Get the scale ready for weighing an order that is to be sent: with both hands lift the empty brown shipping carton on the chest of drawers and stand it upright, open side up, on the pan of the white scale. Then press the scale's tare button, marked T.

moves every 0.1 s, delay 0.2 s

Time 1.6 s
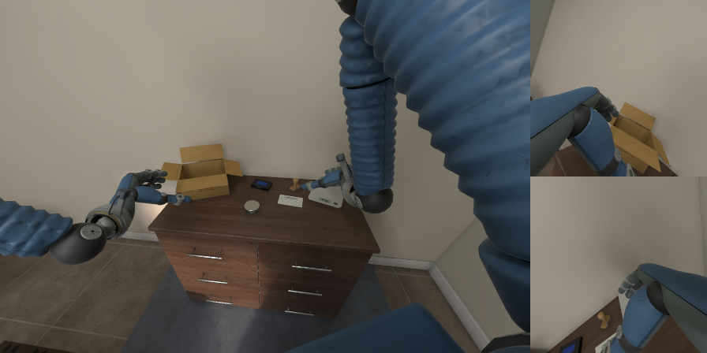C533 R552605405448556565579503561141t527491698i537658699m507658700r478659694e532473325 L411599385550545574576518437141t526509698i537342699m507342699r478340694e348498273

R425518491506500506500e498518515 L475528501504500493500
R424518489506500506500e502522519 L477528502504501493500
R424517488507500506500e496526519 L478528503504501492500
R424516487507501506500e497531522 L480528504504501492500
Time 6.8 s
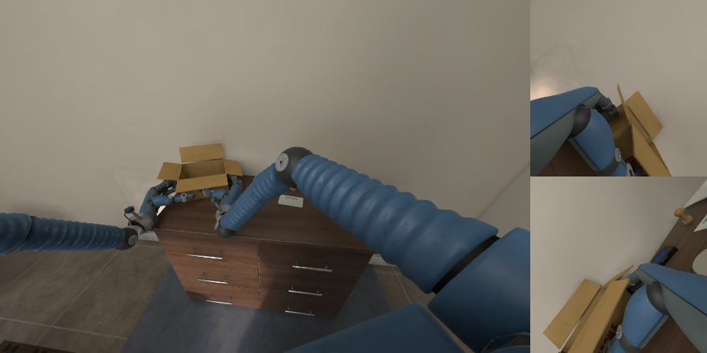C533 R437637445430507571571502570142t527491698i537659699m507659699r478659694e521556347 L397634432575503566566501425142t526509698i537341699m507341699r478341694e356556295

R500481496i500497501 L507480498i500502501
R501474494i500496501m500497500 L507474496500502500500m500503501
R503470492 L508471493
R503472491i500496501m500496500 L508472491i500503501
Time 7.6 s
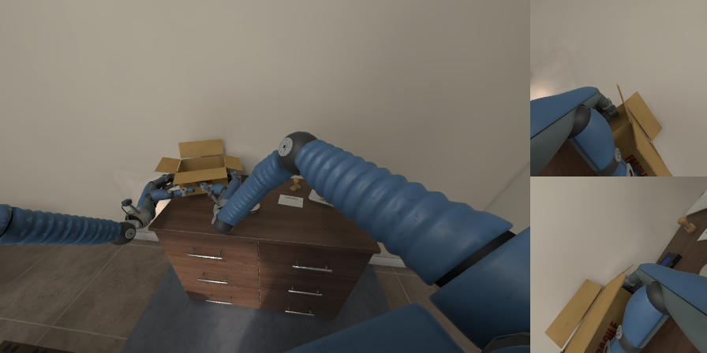C533 R438626442430508571572502570142t527491698i537659700m507659699r478659694e524543349 L399623429574504567567500426142t526509698i537341700m507341700r478341694e352545292

hold
hold
hold
Ri500495501
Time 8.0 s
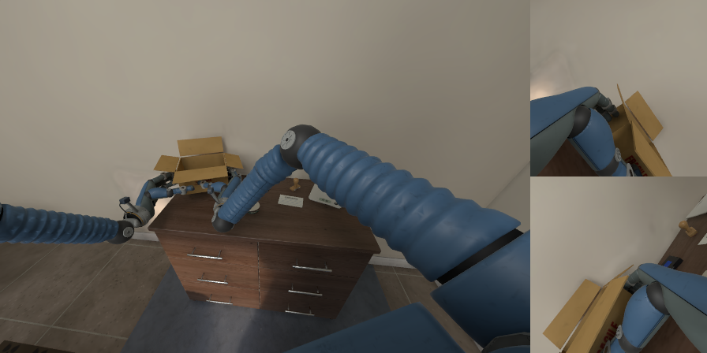C533 R438623441430508571572502570142t527491698i537659700m507658700r478659694e524542349 L400620428574504567567500426141t526509698i537342700m507342699r478341694e351544291

hold
L506499499
R502499497 L510498499m500503501
R507498496500499500500 L516497499500503500500
R517495494500500500500 L526495499501504500500
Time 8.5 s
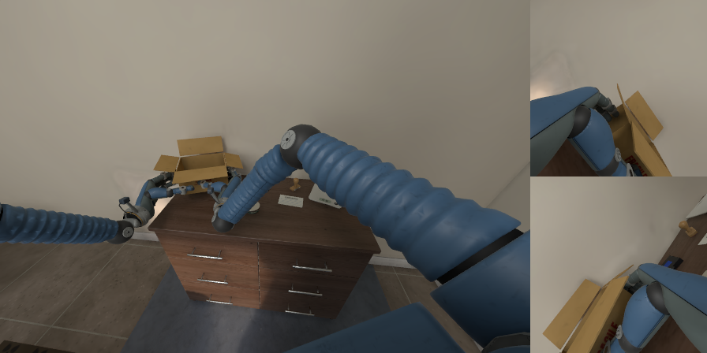C533 R438623441430507571572502570141t527491698i537658700m507658700r478659694e524542349 L400620428574504567567500426141t526509698i537342700m507342699r478341694e351544291

R529493492500501500500m500497500 L537492498501506500500
R543490489501503500500 L550490497501507500500m500504500
R554488486501504500500 L561488496500508500500
R563486484501505500500 L570486495500509500500e517495515
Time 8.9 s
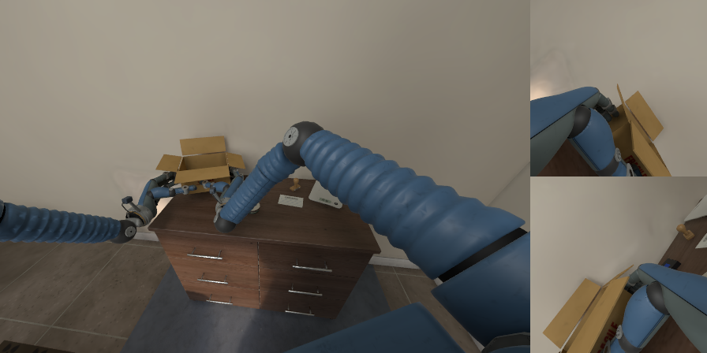C533 R444622440432508573573503568141t527491698i537658700m507658700r478659694e528538351 L405619428575503566566501425142t526509698i537342699m507341700r478341694e353543293

R568486482501505500500m500498500 L575486494500510500500i500502501
R571485482501506501500 L577485493501511500500m500504501
R572485481501506501500 L578485493501511500500
R572485481501506501500i500495501 L579485492501511500500m501505501
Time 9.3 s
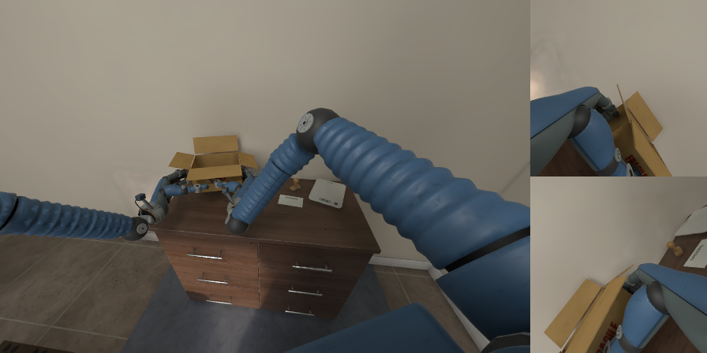C533 R463618435436508577577502564141t527491698i537658700m507658699r478659694e538530353 L423615426579504561561500421142t526509698i537342700m507341699r478341694e357540296

R573485482501506501500e538479505 L580485493500510500500
R573486482501506501500 L581485493500510500500
R573485484502506501500 L582485493500510500500i500503500
R573486485502505500500 L582486493501510500500
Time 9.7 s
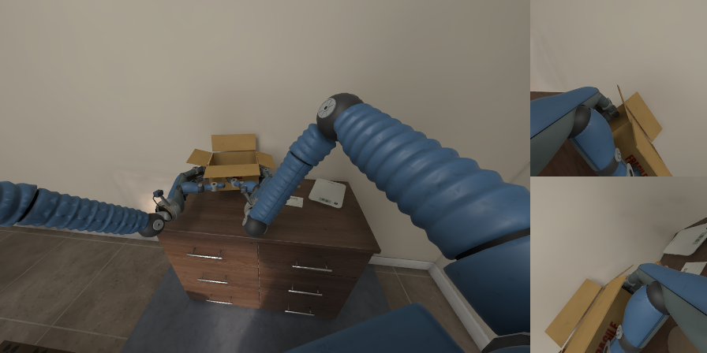C533 R485614430442509581582503558141t527491698i537658700m507658699r478659694e550523355 L445611424584504555555501416141t526509698i537342700m507341700r478341694e364537302

R573486486502505500500 L582486494501510500500
R574487487501505500500 L583486495501509500500m500505500
R574487488501505501500m500498500 L583487496500509500500i500502501
R574488490501504501500m500498501 L583488497500508500500
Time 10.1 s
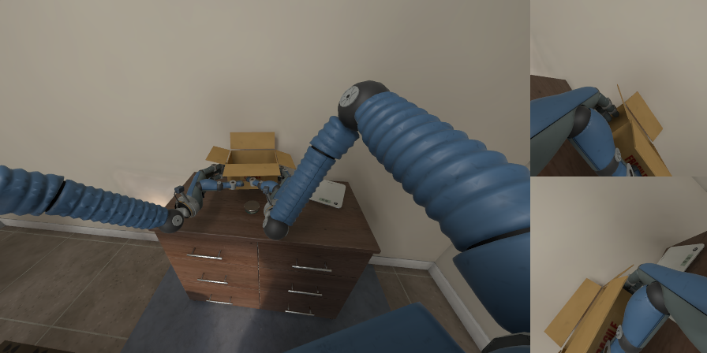C533 R507610425448508585585502552141t527491698i537659699m507658699r478659694e563518355 L467607422587504549549501413141t526509698i537342700m507341700r478341694e373536308

R574489491501504501500e545485494 L583489498500508500500
R575491493501504500500e545485493 L583491498500508500500i500502500
R575492494502504500500i500494502e544486492 L584492499500508500500
R575493496502503500500 L584493499501507500500i500501500
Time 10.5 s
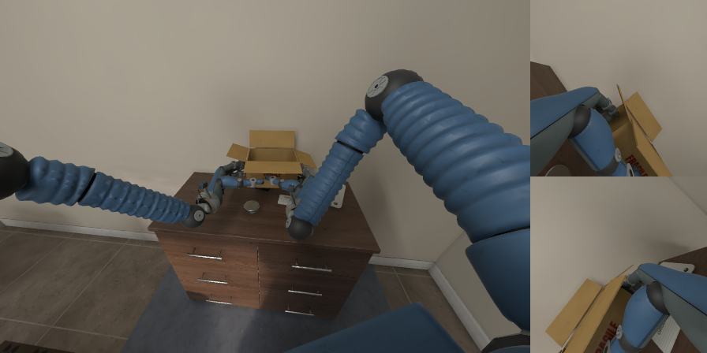C533 R530607423452508587588503548142t527491698i537659699m507659700r478659694e577512354 L490604422590504544544501410141t526509698i537342700m507342699r478341694e386535314

R575495497502503500500 L584495500501506500500
R575498497501503500500i500493501 L584498500501506500500m501505501
R575500498501503500500i500492501 L584501500
R575505499m500497500e542496488 L584505501500505500500
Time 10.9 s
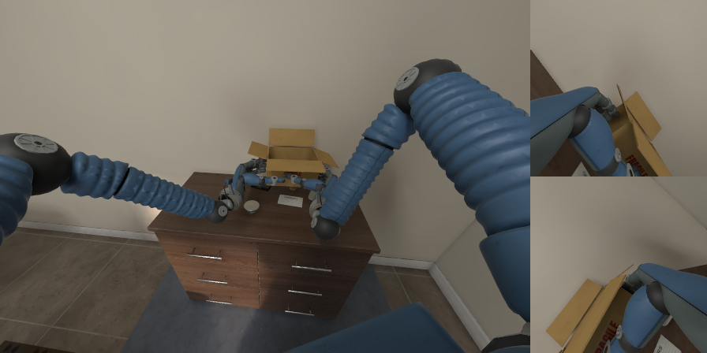C533 R553605421456508589590502544142t527491698i537660700m507659700r478659694e591509350 L513602422592504540540501408141t526509698i537342700m507341699r478341694e401536319

R574509500500502500500 L583509501500505500500
R572515501500502500500 L582516502i500502501
R570522502 L579523502499504500500
R564532503 L573532502
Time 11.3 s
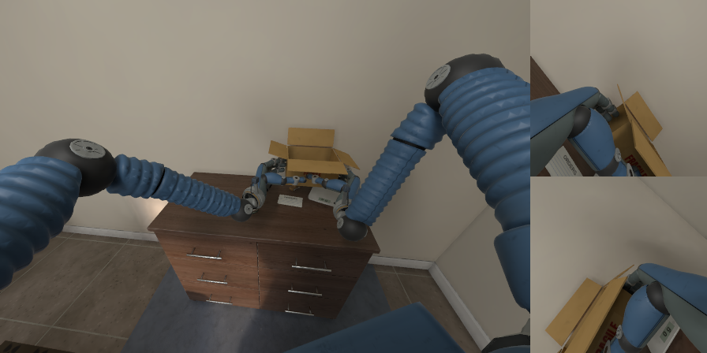C533 R576607421458507590591503542141t527491698i537658699m507658700r478659694e603508346 L536603424593504537536502407142t526509698i537342700m507341699r478341694e418542322

R556540504501501500500 L565540502500503500500m501507500e553561495
R543546505 L551546502e546567492
R529547506 L538548502e534570488
R516542506500500499500i501492502m501497500 L524544502m500507501e524562486
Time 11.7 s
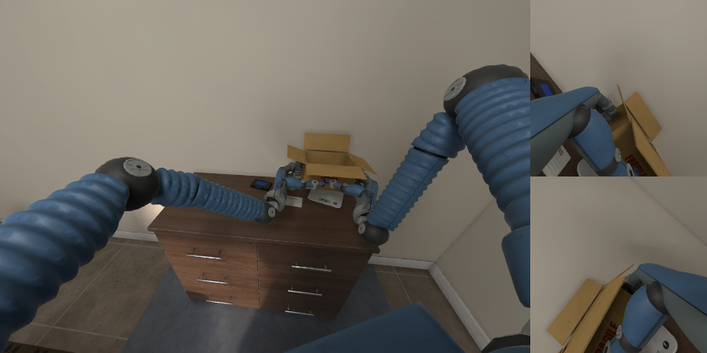C533 R595616422460507591591503540142t527491698i537659699m507658699r478659694e612517346 L556613425594504535535501406142t526509698i537342700m507341699r478341694e434557322

R507535506 L515538502
R502526504 L509529500499502500500
R499518503 L506520499
R497511502 L505512498i500502500
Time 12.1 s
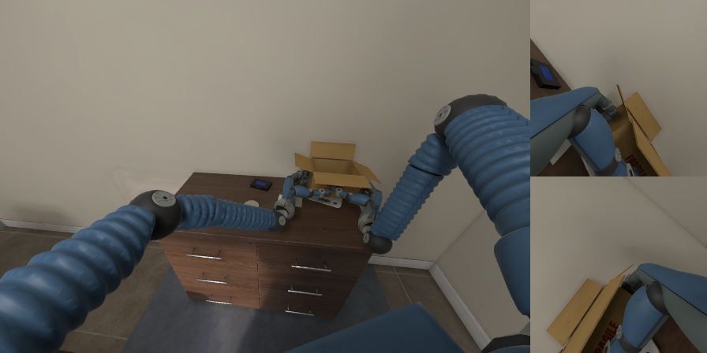C533 R602629424461506592592502539141t527491698i537658700m507658699r478659694e612528348 L562625427594503535535502406141t526509698i537342700m507342699r478341694e439573318

Rm500498500
hold
Rm500499500
Ri499494501m499499501 Li500501500
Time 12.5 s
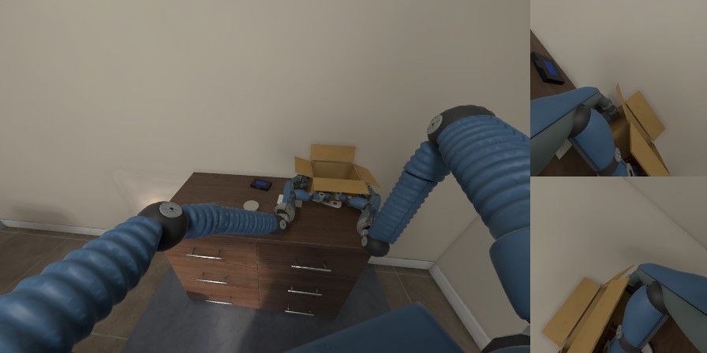C533 R603632425461507592592502539140t527491698i538657700m508658699r478659694e612531349 L563629428594503535535501406141t526509698i537343700m507342700r478341694e441576318

hold
R497500499 Li500501500
R500500499i498494501 L500501496i500501500
R504501497499498500500m500499500e499498500 L495500496i499500500m499505501
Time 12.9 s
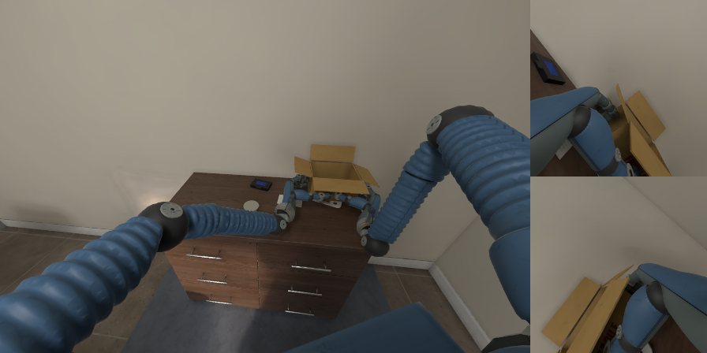C533 R603632425461507592592502539141t527491698i538657700m507658700r478659694e612531349 L563629428594504535535501406141t526509698i537343700m508342700r478341694e441576318

R508501490498497498500i498495501 L491500495i500500501
R511502481496495495500 L488500494
R513501468494492490500m500501499 L486500492i501500500
R514501459493490485500i500502500m500501500 L485498489500501500500m500498499
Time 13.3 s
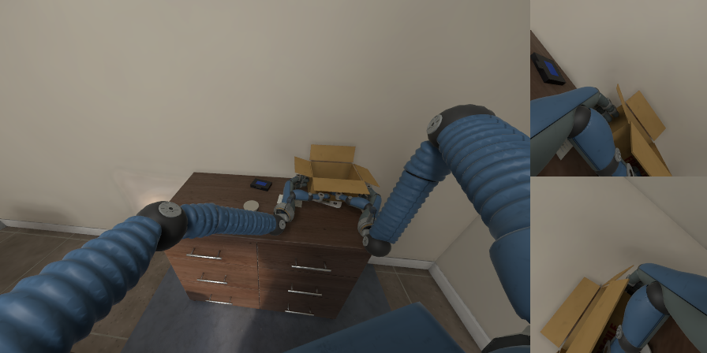C533 R604633424460508591592501540139t527491698i536654701m507657700r478659694e612530348 L562629427594504534534501406139t526509698i537342700m507345700r478341694e438575318

R515500453492488482500i501505499m500501500 L485498486m500496499
R516499451491488480500e488483502 L485498485i500499500m500495499
R517497452491487479500i501503499 L486499484
R518497454491488478500 L487499483
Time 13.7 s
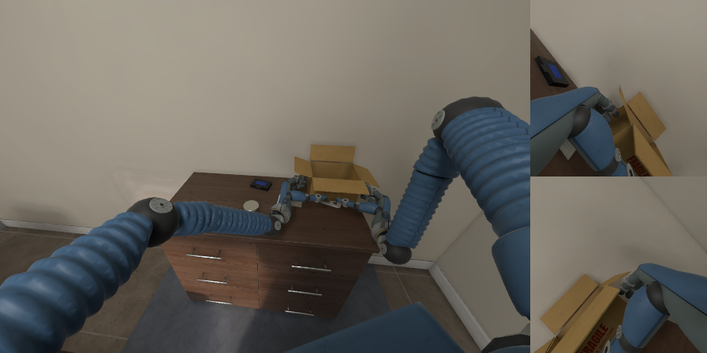C533 R608634412453522585586492550140t527491698i536656700m507658700r478659694e612524348 L557629425594504534534501406140t526509698i537342700m507344700r478341694e433572319

R519495457492488478500 L487499483
R520495460492488478500 L488498482500501500500
R521495463493488477500 L488498482
R521494465493488477500e475497507 L489497481
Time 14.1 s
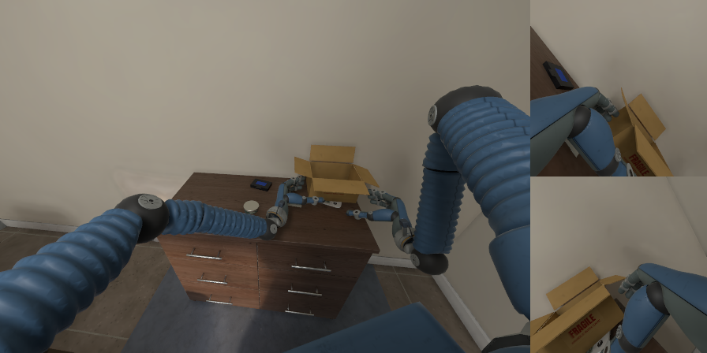C533 R613634398449541576576480562141t527491698i537658700m507658700r478659694e606520349 L554629420594504534534501406141t526509698i537342700m507342699r478341694e427570320

R521495468494489476500e474501508 L490498480
R521496470494489476500e475504508 L490498480
R521497473495490476500e477507508 L490497479
R522498476496490476500t500497500i500504500m500504500r500503500e479510508 L490496479t500504500i500496500m500496500r500496500
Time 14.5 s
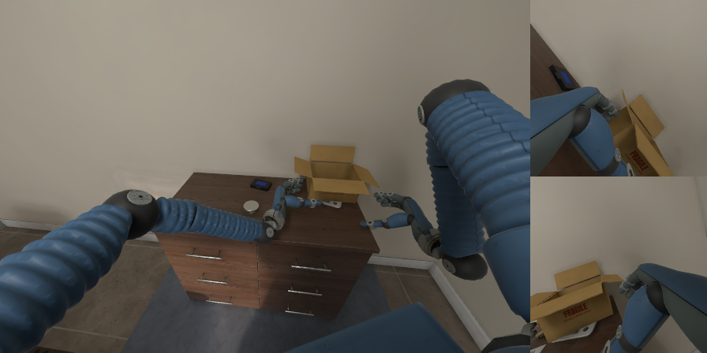C533 R620633387452559565561469573141t527491698i537658700m507658700r478659694e599519351 L550628415594505534534500406141t526509698i537342700m507342699r478341694e422568321

R521501478496490476500t500491499i500505500m500510500r500509500e479514508 L490496479t500509498i500492498m500490500r500491500
R520503480497490475500r500509500e488509505 L491496478i500493498
R519506482497491475500i500505499e495504502 L492496478
R518508484498491475500e499504501 L491495478t500501500
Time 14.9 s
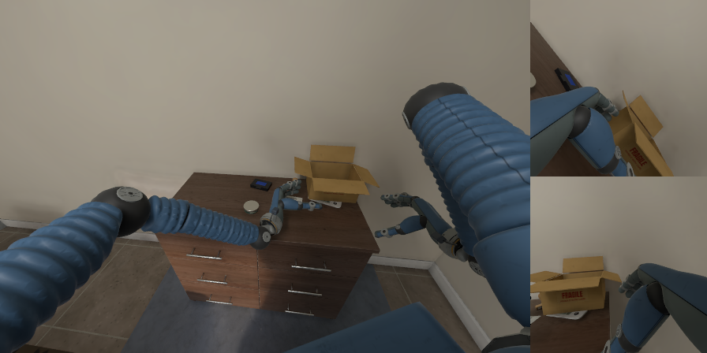C533 R627634380462573557544460580154t526485697i537663699m507665700r478666694e593522354 L547627409594505534534501406154t526516697i537336699m507335699r478334694e418566321

R517512486499492475500e506501499 L492495478
R516515488499492475500e504506500 L492495477
R514519490500492475500e499514503 L492495477
R513522491500492475500e492523506 L492494478501501499500
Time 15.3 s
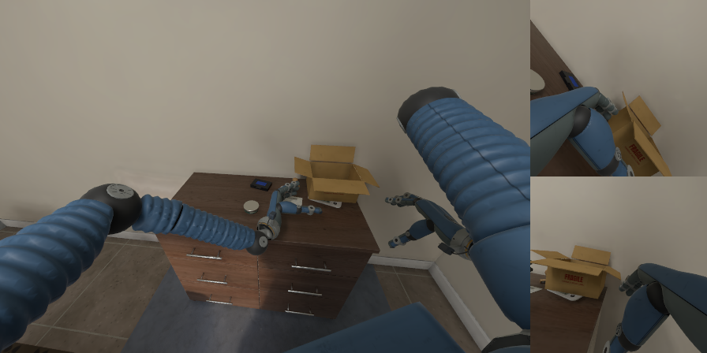C533 R633637375478582552524453585154t527482696i537667698m507668700r478669694e594523354 L545626403594505534534500406154t526518696i537333698m507332699r478332694e414564321

R510524493500492476500 L493495479
R508525494501493478500 L494495481
R506524495501495482500 L495496483
R504521496501496485500 L496496486
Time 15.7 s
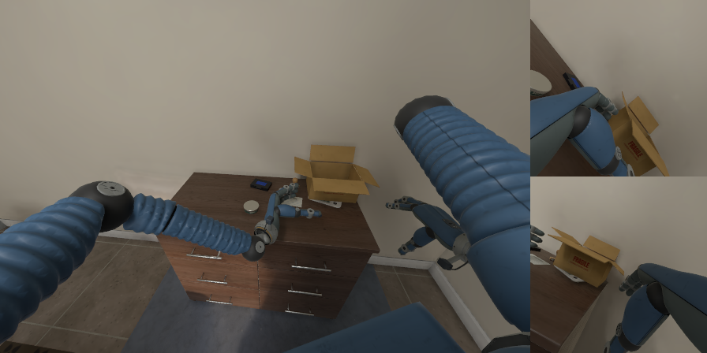C533 R638643373495586551504449586154t527482696i537667698m507668700r478669694e592530355 L542624397594505534534501406154t526518696i537333698m507332699r478332694e410562320

R502516497501497489500 L497497490
R501511498501498492500 L498498492
R500507499
hold
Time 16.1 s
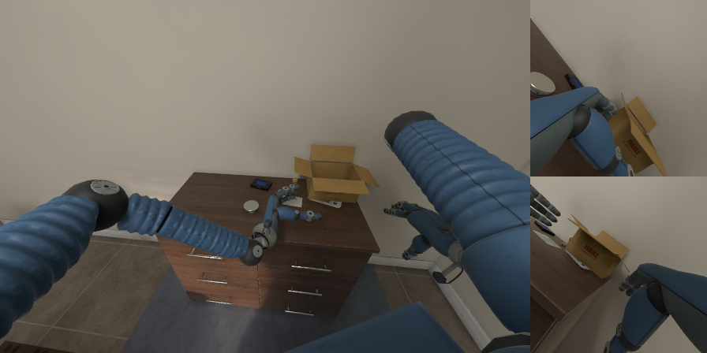C533 R640649372506585552492448585154t527482696i537667698m507668700r478669694e591537356 L541623393594504533533501406154t526518696i537333698m507332699r478332694e408561320

hold
hold
hold
hold
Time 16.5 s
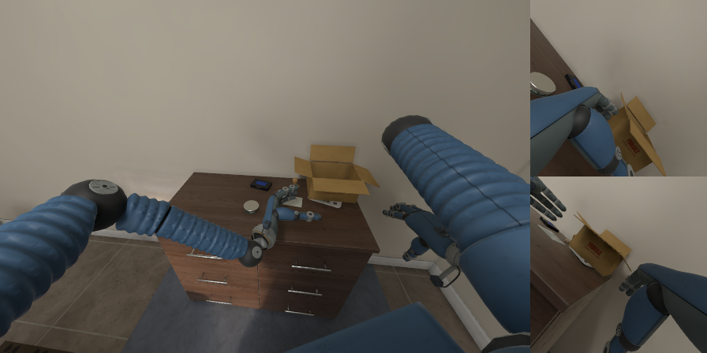C533 R641651372508585552490448585154t527482696i537667698m507668700r478669694e590538357 L541623392594504533533501406154t526518696i537333698m507332699r478332694e408561320

hold
R498500498 L498500499
R497500498
hold
L498500498
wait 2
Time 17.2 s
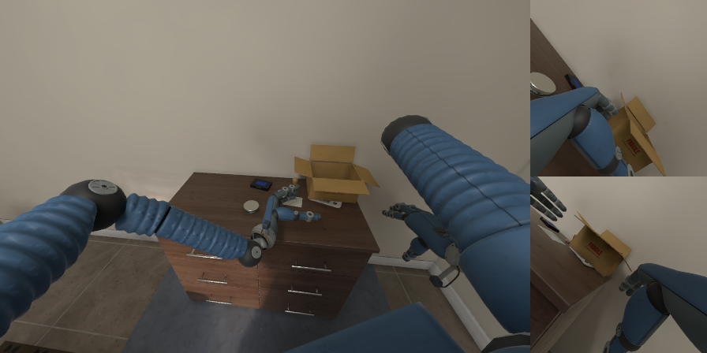C533 R640651372508585552490448585154t527482696i537667698m507668700r478669694e590538357 L541623392594504533533501406154t526518696i537333698m507332699r478332694e408561320

L499500499
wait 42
Rt517511504i501508497m500503500
Rt565548500i503520491m500517497r499509497
Rt593596475i506543474m500548485r497524492
Rt571630442i508551462m501564470r494545477
